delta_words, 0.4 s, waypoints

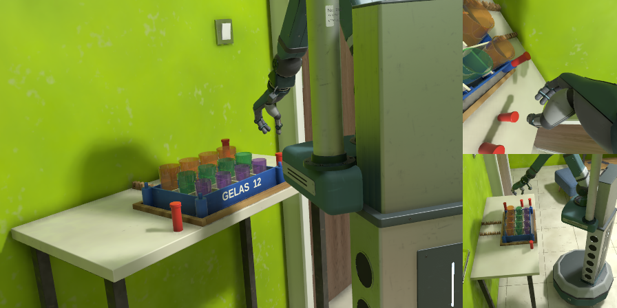R 99 271 1482, 21 95 23, -70 -2 72, 34, tips 15 23 124, 21 72 125, 4 71 125. Base. Camera 411, -2 22 98, 100 8 0

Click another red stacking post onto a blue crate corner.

R right 15 down 53 near 1 tipaway 1 ccw 1 tipright 2 close 1t500499500i500500500m500500500
